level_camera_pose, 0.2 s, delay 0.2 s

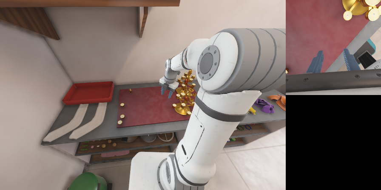R 164 471 480, 1 100 0, 74 -1 -67, 46. Base. Camera 691, 0 70 71, 100 0 0
R541618370501600500574499433046 B500500500

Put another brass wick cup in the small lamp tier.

R517627365500600500575500434046
